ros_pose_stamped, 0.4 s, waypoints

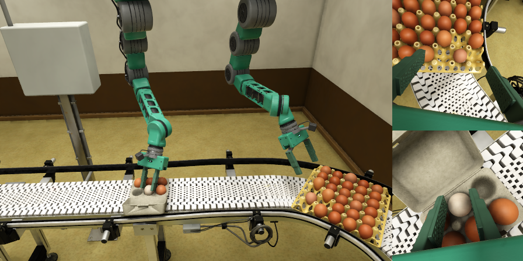R 323 -217 54, 53 -23 -82, -40 -91 0, 36. L 339 389 159, 47 39 -79, 63 -78 0, 104. Base. Camera 1115 -31 775, -86 1 -50, 3 100 -3
right_pose: {position: {x: 0.3229, y: -0.2174, z: 0.0545}, orientation: {x: 0.932, y: -0.197, z: 0.297, w: 0.060}}
right_gripper: {position: 0.0362}
left_pose: {position: {x: 0.3387, y: 0.3893, z: 0.1590}, orientation: {x: -0.892, y: -0.318, z: -0.304, w: 0.108}}
left_gripper: {position: 0.1040}
base: {forward: 0.0000, left: 0.0000, turn_left: 0.000}

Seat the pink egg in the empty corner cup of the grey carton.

right_pose: {position: {x: 0.3148, y: -0.2245, z: 0.1053}, orientation: {x: 0.932, y: -0.200, z: 0.297, w: 0.066}}
right_gripper: {position: 0.0512}
left_pose: {position: {x: 0.3756, y: 0.4001, z: 0.1208}, orientation: {x: -0.861, y: -0.400, z: -0.286, w: 0.132}}
left_gripper: {position: 0.0533}
